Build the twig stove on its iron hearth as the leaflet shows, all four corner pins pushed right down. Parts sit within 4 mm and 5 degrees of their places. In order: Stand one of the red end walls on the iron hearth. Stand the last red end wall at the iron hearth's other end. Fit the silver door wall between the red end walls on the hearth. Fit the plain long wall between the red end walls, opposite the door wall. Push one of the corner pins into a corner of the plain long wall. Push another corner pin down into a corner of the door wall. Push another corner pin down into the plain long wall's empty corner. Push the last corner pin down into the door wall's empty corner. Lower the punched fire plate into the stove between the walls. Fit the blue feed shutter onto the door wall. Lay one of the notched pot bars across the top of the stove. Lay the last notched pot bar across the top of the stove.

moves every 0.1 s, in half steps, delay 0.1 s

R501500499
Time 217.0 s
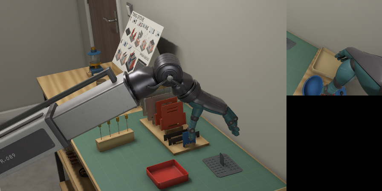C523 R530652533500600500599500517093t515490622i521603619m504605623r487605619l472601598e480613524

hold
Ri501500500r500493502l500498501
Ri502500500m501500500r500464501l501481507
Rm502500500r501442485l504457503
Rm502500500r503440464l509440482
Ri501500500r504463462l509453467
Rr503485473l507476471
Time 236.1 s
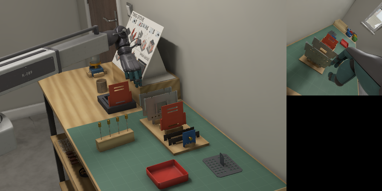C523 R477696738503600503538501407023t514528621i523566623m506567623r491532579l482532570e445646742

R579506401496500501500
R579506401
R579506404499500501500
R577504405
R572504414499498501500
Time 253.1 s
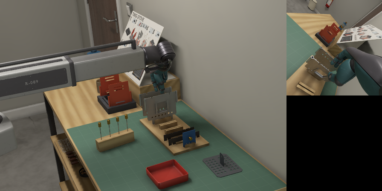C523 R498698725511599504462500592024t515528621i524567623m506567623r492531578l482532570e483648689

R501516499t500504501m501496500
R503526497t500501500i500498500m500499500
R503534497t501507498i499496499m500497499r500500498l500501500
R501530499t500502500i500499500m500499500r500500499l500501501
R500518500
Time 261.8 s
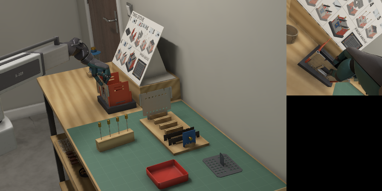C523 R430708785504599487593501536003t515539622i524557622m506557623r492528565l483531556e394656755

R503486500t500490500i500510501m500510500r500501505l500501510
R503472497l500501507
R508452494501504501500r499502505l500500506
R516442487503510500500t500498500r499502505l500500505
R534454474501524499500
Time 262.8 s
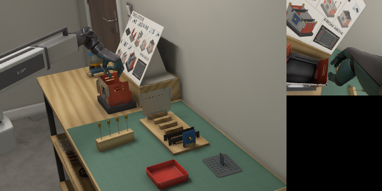C523 R451694769500600491599499486024t515528622i524567623m506567623r491531578l482532569e411645752

R589502430503564497500
R592502430504564496500
R590502432504562496500
R590502432504562499500
R587500432504562499500
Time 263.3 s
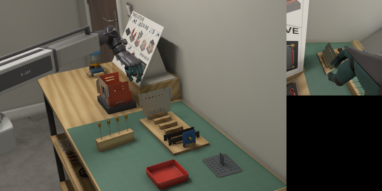C523 R476695751499600497573499432024t515528622i524567623m506567623r491532578l482532570e438645749

R585500435503558497500
R571504446503550497500
R554510457503538497500
R532516473501522499500
R514520489500510500500
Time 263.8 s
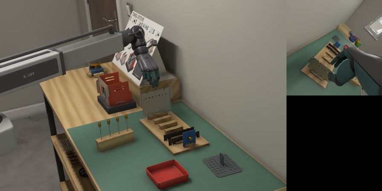C523 R492697738500600501540501408024t515528622i524567623m506567623r491532578l482532570e460647744

R506514497
hold
hold
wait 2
R500500500
R499500501
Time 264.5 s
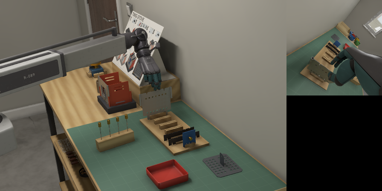C523 R493699737500600500539500408024t515528622i524567623m506567623r491532578l482532570e461648744

hold
hold
hold
R501506499t500503500i500498500m500497500
R501514499t500504500i500497500m500496500
R501526499i500497500m500496500
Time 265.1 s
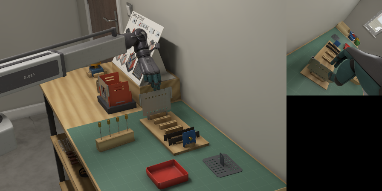C523 R493700737500600500539500408020t515530622i524565623m506565623r491532578l482532570e461650744

R501532499i499500500m500499500
R500526500t501508498i499497500m500496499r500499498l501500499
R500518500t500501500i500499500m500499500r500499500l501501501
Rt500505498i500497499m500497499r500500499l501500500
Rt499497501i501500500m500502501r500500501l500501501
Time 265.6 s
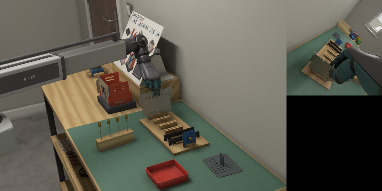C523 R493706737500600500539500408012t515535621i523563623m506561622r491531578l482532570e460654744

hold
Rm500502501
Rt500500501m500498500l500500501
Rt500504501i500496500m500495500r500500499
Rt500505500m500495500
Rt500505500m500495500
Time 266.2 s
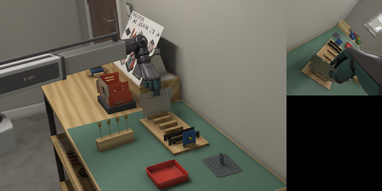C523 R493706737500600500539500408008t515536622i524560622m506558623r491531578l482532570e460655744

Rt500505500i500496499m500495500
Rt500504500i500495499m500495500
Rt500505500i500495499m500495500
Rt500500499i500496499m500499500
Rt501506497i499499500m499496498l501500500
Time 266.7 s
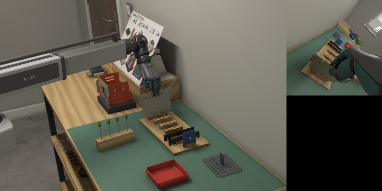C523 R493706737500600500539500408000t515540623i524555621m507554624r491531578l482532570e460655744

Rt502514494i498496499m499493496r500499496l501499497
Rt503522490i498493497m499489494l502499496
Ri498492497m499489494r500499496
R501500499500502500500i498492497m499488494r500499496l502500496
Rr500499496l501499496
Rr500499496l501499496
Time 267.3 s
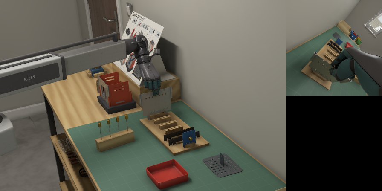C523 R493706737500600500538500408000t515541622i523554621m507553623r492530574l483531566e461655744

Rr500499496l501499496
Rr500499496l501500497
R501498501r500499496l501500497
R501486501r500499496
R501470499
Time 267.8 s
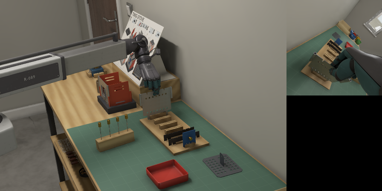C523 R493706737500600500538500408000t516541622i523554621m509553623r492528568l484530559e461655744

R501448499r500500497l500501499
R501424499
R500402500
R500386500500498500500t501521490r500501498
R499378504500496500500
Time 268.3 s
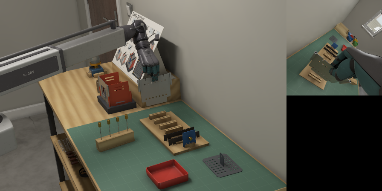C523 R493683737500600500539500408000t516541622i523554621m509553623r492528565l483531557e460634744

R493380513500490500500
R480394534500474500500m496488493r500500498
R469412554500458500500
R461440568499446499500
R455466577500438500500m504492496
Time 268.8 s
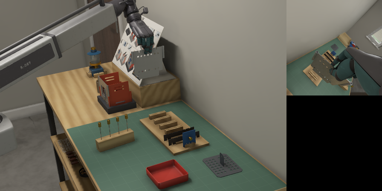C523 R486656748500600500564500424000t515541622i523555621m502551622r492529565l483531557e449612749

R452486579500436500500
R452496579500436500500
R452502579501436501500t500520491m500490495
R454504578503436500500
R452512579503436500500
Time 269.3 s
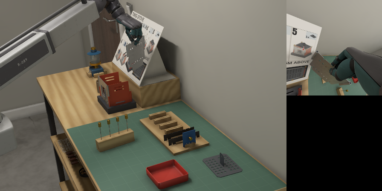C523 R474655768500600499595500469000t516541622i523555621m507552623r492529565l483531557e433610754

R454522581501436501500
R455542579501436501500
R456562575503438500500
R463586562503450500500
R473602547503462500500
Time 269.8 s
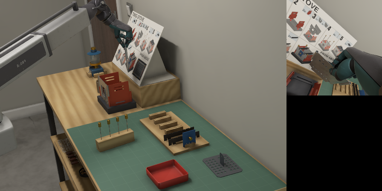C523 R461666790501600499596500527000t516541622i523555621m507553623r492529565l483531557e422618758

R485604527501476501500
R493594513501488501500t499520490
R497568503
R500540497
R503518497501500501500
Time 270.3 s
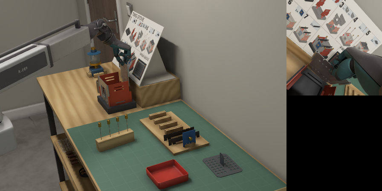C523 R457690795500600499591500542000t515541622i523555621m507553623r492529565l483531557e420641759

hold
hold
hold
hold
R501498499
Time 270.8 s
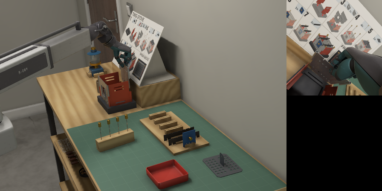C523 R457691795500600500591500542000t515541622i523555621m507553623r492529565l483531557e420641759

hold
R503498497t498520490i499492497
hold
R501498499
hold
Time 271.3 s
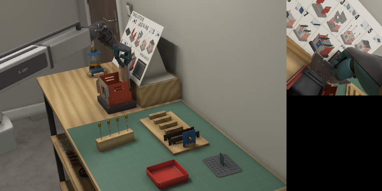C523 R457691795500600500591500542000t515541622i524554621m507553623r492529565l483531557e421641759

hold
R500502497500498500500
R500508497500494500500
R500516497
R500520497500496500500
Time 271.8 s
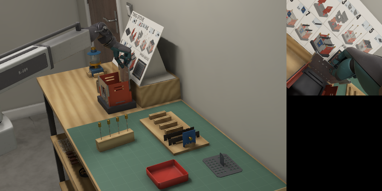C523 R457692795500600500590500544000t515541622i524554621m507553623r492529565l483531557e420642758

R499526499499498499500i498493498
R497532500496500499500
R497528503
R499518501499500499500
R500510500499500499500
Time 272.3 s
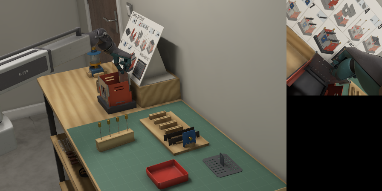C523 R456700795501600497589500545000t515541622i524554621m507553623r492529565l483531557e419649759

hold
hold
hold
R503500497
R503502497
R503504497500502500500
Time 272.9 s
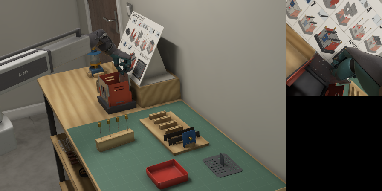C523 R456701795502600497589500545000t515541622i524554621m507553623r492529565l483531557e419650759

R503506497
R501508499
R501508499
R501504499
hold
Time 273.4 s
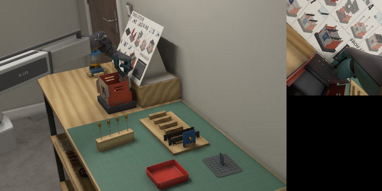C523 R456703795502600497590500544000t515541622i524554621m507553623r492529565l483531557e419652759

hold
R503510497501500501500t498515493i499495498m499492496
R503518494504500501500t499505498i500498500m499497499r500500499
R503520494t500499500i500501500m500501500r500500501
R501516499r499500500
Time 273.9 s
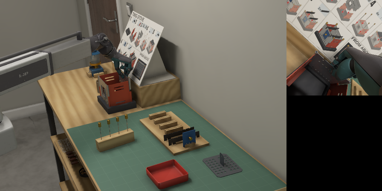C523 R456706794501600499590500544000t515540622i524554621m507553623r493529565l483531557e419655758

R501508499i500501500m500501499r500500499
R501502499t500500499i500501500m500501499r500500499
Rt500498500i500503501m500503500
R501496499t500493499i500507501m500507500r500500503l500500503
R501484499t500491500i500509501m500510500r499501505l499500505
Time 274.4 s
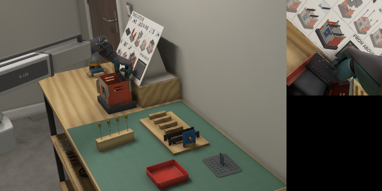C523 R456708794501600499590500544004t515538622i524558622m507556623r493528565l483531557e419656758

R501472499t500491500i500508501m500510500r499501505l500499507
R501456493m499506500l500501508
R503444483501496501500r500501503l500501505
R503454460501490501500r500501503l500501504
R504476434500486500500r500501503
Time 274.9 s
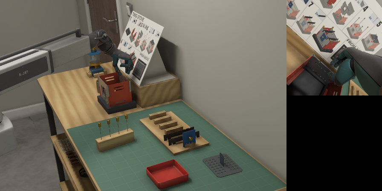C523 R456697792501600499589500546024t515528622i524567623m506567623r492530573l482531566e420646753

R507494408500480500500r500501503l500501502
R507506391500474500500r499501503l500501502
R507510380499474501500l500501502
R505510378500474503500r500500501l500501502
R507510380501472501500
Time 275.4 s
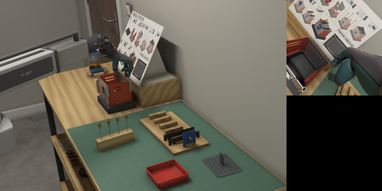C523 R458697764501600499577500564024t515528622i524567623m506567623r491531578l482532569e422647721

R508510381500472500500l500500502
R507510380499474501500
R505510381499474501500
R505510381499472501500
R507510383499472501500
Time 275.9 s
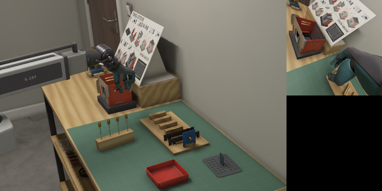C523 R459699731501600501557499582024t515528622i524567623m506567623r492531578l482532571e426649688

R508510381499472501500
R507510383497472500500
R505510395497476500500
R507508414499480501500
R505506441499486501500
